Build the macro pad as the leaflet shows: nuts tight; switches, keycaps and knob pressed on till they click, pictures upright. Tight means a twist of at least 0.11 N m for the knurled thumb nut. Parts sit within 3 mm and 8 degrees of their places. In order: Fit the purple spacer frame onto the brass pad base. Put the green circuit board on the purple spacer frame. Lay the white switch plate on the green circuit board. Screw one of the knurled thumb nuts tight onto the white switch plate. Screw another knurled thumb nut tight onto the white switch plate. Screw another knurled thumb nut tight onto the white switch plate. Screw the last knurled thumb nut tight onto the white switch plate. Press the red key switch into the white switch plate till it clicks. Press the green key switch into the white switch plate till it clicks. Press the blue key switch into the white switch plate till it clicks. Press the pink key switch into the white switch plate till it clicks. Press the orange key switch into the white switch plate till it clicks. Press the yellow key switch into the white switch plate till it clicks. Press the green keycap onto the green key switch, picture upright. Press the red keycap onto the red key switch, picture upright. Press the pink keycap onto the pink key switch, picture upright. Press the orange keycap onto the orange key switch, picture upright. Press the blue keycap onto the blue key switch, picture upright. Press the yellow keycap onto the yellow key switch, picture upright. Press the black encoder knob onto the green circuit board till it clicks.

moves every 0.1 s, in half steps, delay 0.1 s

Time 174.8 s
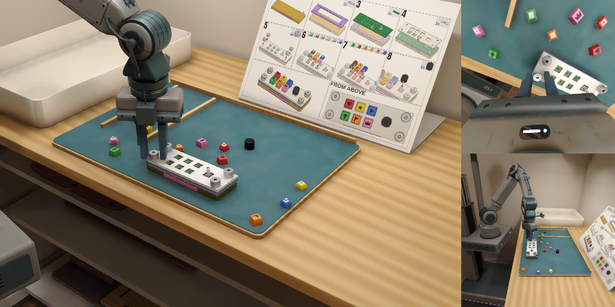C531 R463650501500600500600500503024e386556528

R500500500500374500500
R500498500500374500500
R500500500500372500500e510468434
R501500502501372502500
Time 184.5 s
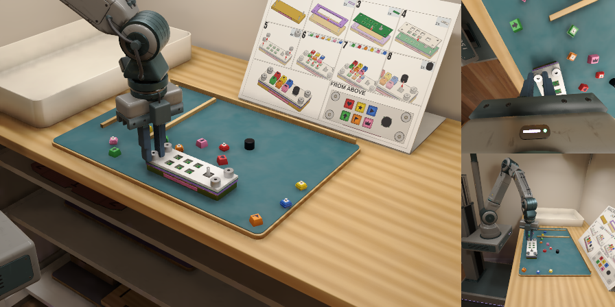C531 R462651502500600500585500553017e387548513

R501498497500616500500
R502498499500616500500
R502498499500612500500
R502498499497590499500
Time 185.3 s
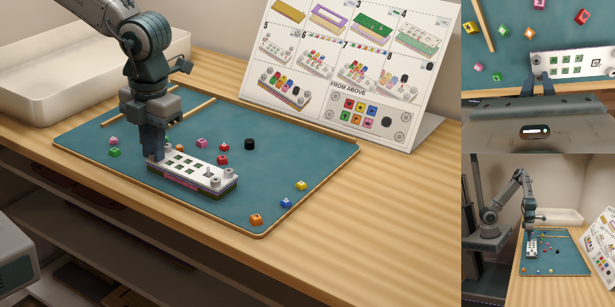C531 R463651502500600501580500439017e386563535

R501498497500518500500
R501498497500534500500
R502498499499530498500e500520521
hold
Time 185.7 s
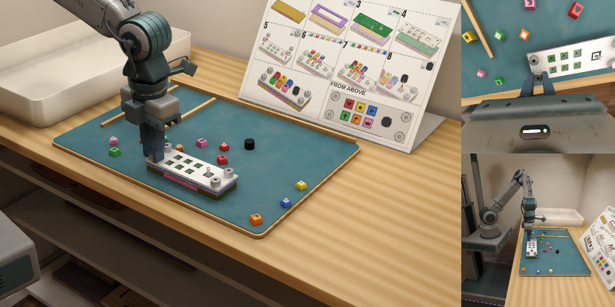C531 R463651501500600501570501428017e387564537

hold
R502498499500500500510
R502498499500500500509
R499498498
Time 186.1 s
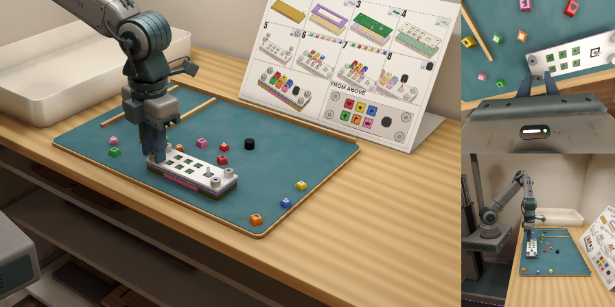C531 R463650501500600500568500426027e387566538

hold
R498498501
R500486500
R504474502500494500500
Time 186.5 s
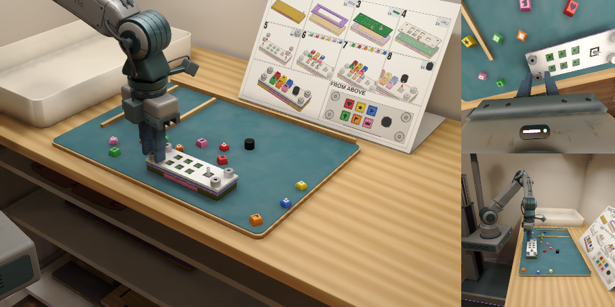C531 R463650501500600500568500426026e387566538

R519466509500472500500
R540470521500446500500
R560482532500420500500
R571494537500404500500e551486468
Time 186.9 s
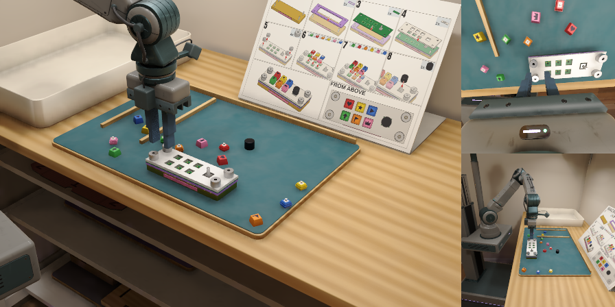C531 R468644504500600500584500446026e387562535

R575500542500396500500e560496472
R575500542500394500500e562502475
R575502542500396500500
R572506539500402500500
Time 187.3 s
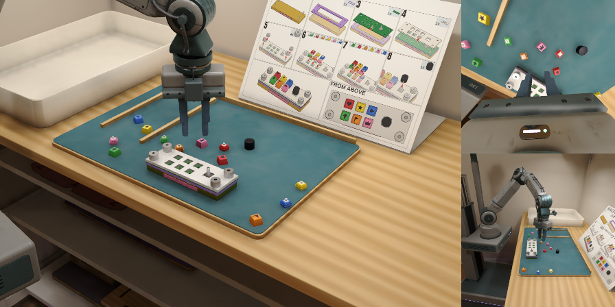C531 R483643512500600500599500516026e398561529

R561518534500418500500
R546528526502436499500
R527528514502462499500
R513518506502482499500
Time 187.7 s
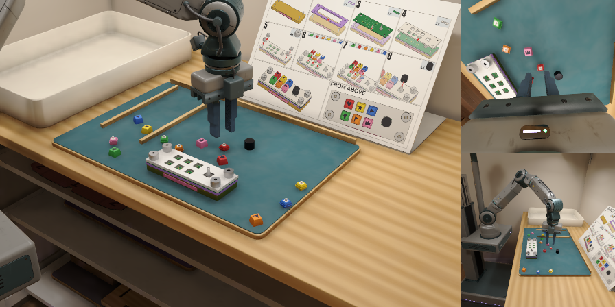C531 R495647518500600500577500564026e410564526

R504510502500494500500
R501508502
R500506500500500500500
hold
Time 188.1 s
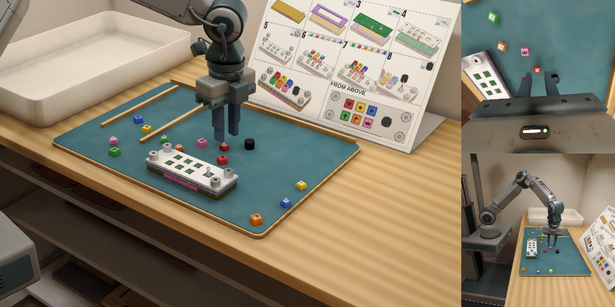C531 R496650519500600500574500568026e412565526

hold
hold
Re500494493
Re504482472
Re510472454
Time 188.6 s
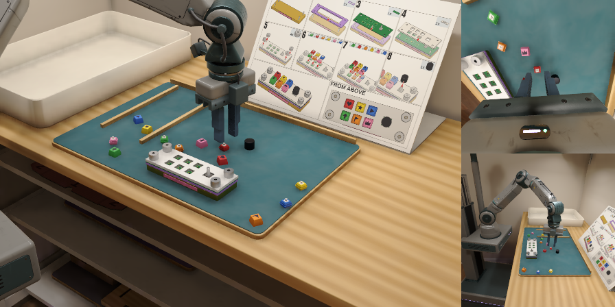C531 R496650519500600500574500568026e412565525

Re511470447
Re513472446
Re514476448
R500500500e515480450
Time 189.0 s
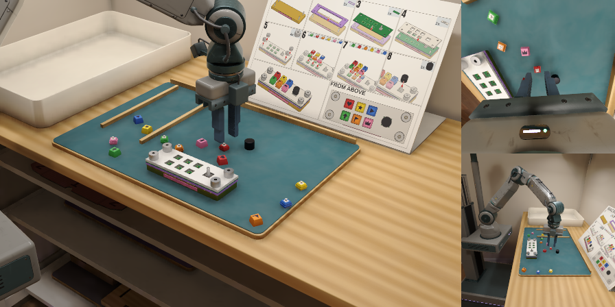C531 R496650519500600500574500568026e414559516

Re514484452
Re515486454
R498500501e515488454
Re514490461
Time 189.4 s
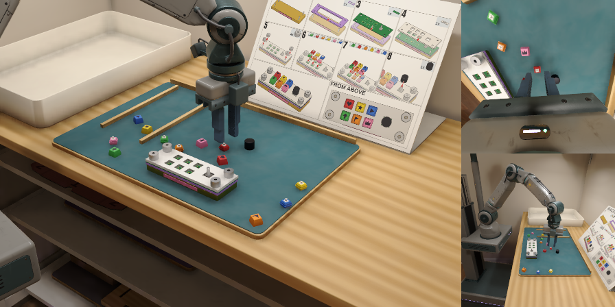C531 R496650519500600500574500568026e416556506

hold
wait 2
R500500500
hold
R500504500501498502490
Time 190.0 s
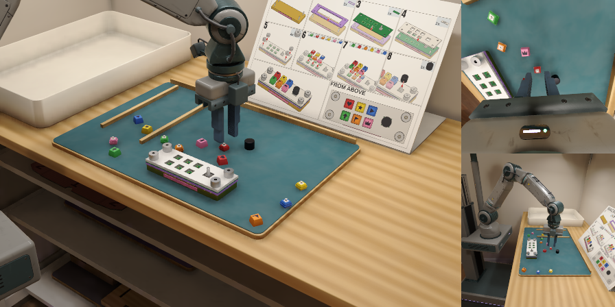C531 R496650519500600500574500567026e418554501

R499512498
R499518498
R499518498
R499514498
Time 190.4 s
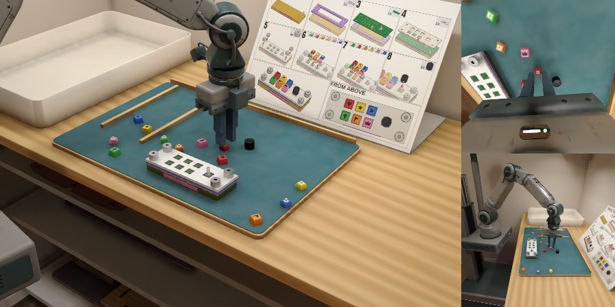C531 R496652519500600501573500568016e419555501

hold
R500502500
hold
hold
R500500500500500500484
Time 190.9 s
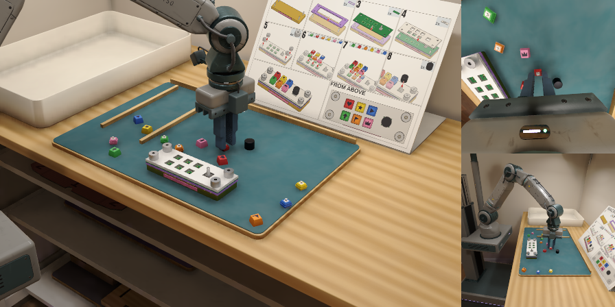C531 R496654519500600501573500568016e419555501

hold
hold
hold
R500494500
R496482498
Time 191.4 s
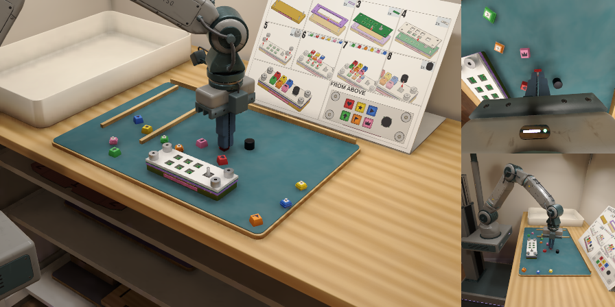C531 R496654519500600501573500568003e420555501

R487466489500496500500
R468450473500492500500
R448450454500488500500
R431466441500484500500
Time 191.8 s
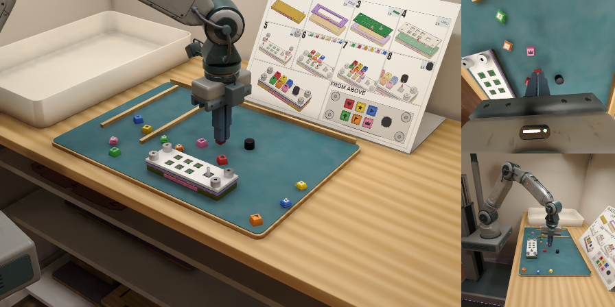C531 R493648516500600500571500570003e415552498

R427486439498482501500
R435498445498484501500
R452504461498488501500
R472510477
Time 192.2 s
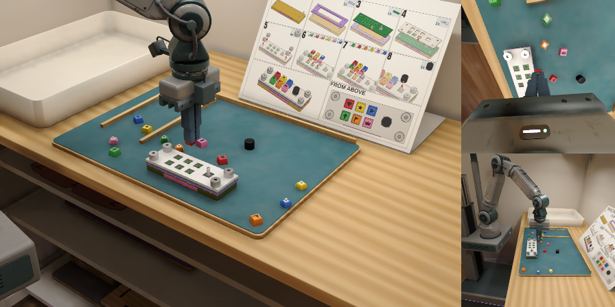C531 R479643505500600500563500578003e403544489

R487512489
hold
hold
hold
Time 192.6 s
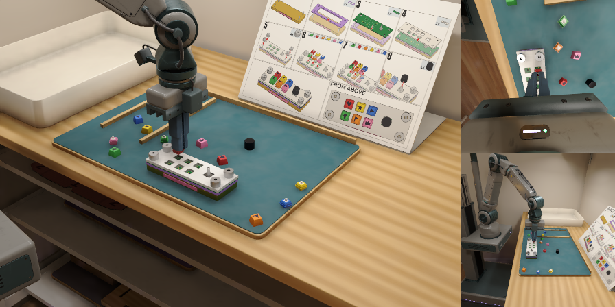C531 R475645502500600500561500579003e401543487

R500504500
R499508498500498500500
R499512498
R500514500
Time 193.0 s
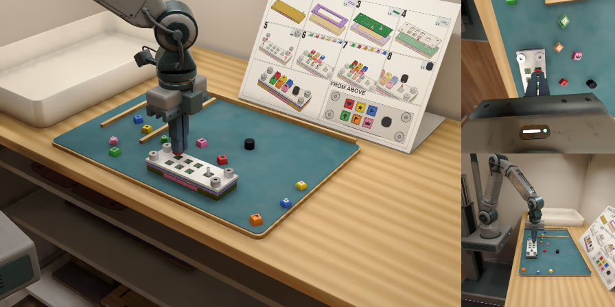C531 R475646501500600500560500580003e401543488

R500514500
R500514500
R500514500
R500512500
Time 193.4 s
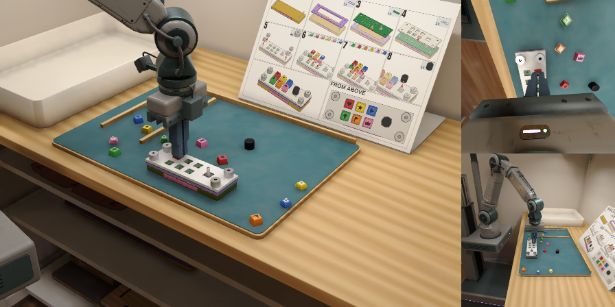C531 R475649502500600500560500580003e402543488

R499514498
R499516498
R499512498
R500506500
R500502500
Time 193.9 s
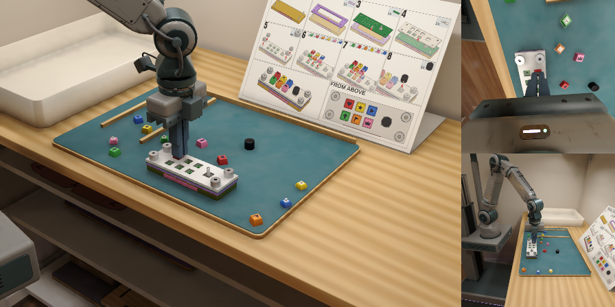C531 R475649502500600500560500580003e402543488

R500500500
R500498500
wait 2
R499498498500500500513
hold
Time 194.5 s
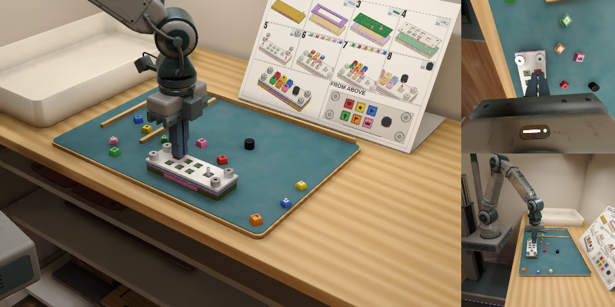C531 R475649502500600500560500580003e402543488

hold
hold
R501494502
R499480503
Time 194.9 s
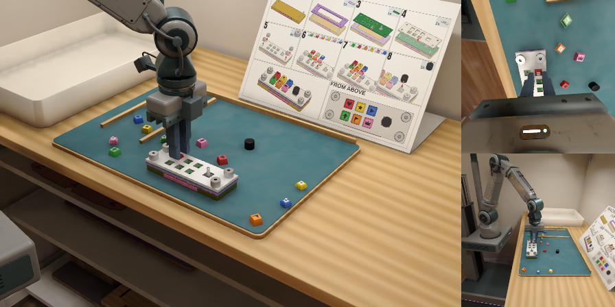C531 R475649501500600500560500580016e402543488

R493478520500484500500
R480486553502458499500
R471498582500434500500
R466500596500424500500
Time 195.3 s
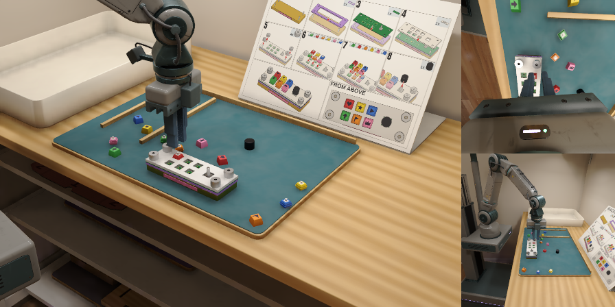C531 R472645508500600500544500590016e400542488

R469504590501430502500
R474512574501442502500
R482518548501460502500
R489518525500480500500
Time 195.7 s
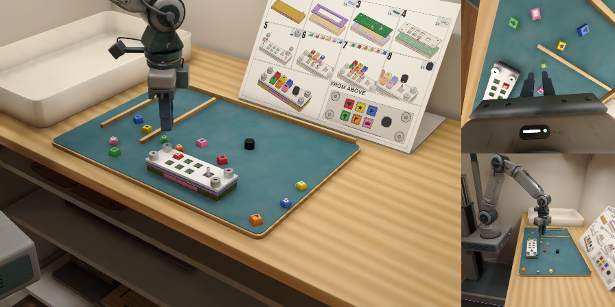C531 R467647525500600500500500600016e399543491

R496514509502492499500
R499510503
R501506502
R501502502500500500500
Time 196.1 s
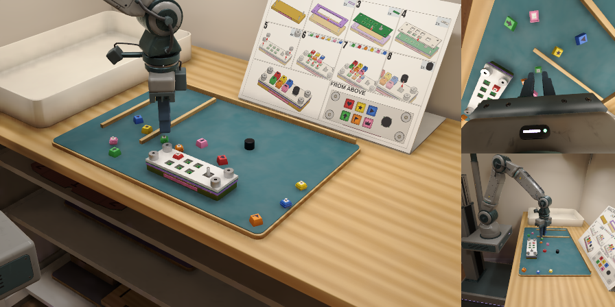C531 R466650527500600500494500600016e400544493

hold
hold
R500510500
R500518500
R499522498
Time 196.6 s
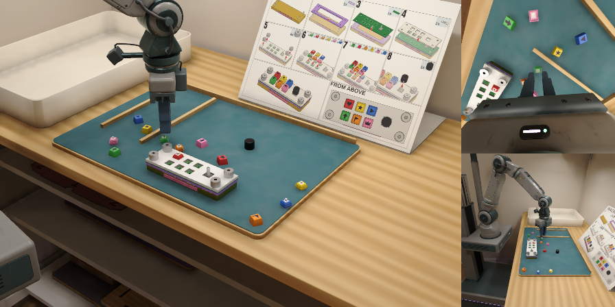C531 R466650528500600500493500600016e401544493

R499518498
hold
hold
hold
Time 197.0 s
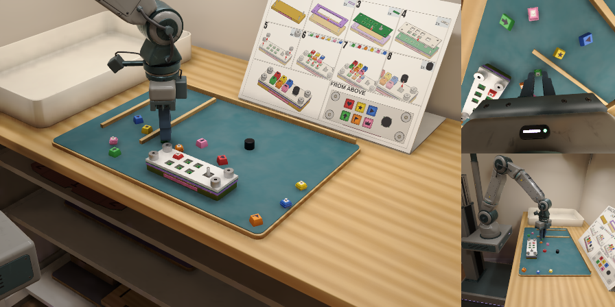C531 R466654528500600500494500600016e402545494

R502500499500500500484
hold
R500500500
hold
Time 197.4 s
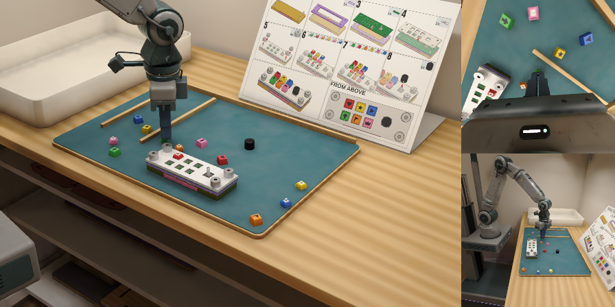C531 R466654527500600500494500600003e402545494

R500498500
R501484497500502500500
R503466489500508500500
R507446461500526500500
R513440432500546500500
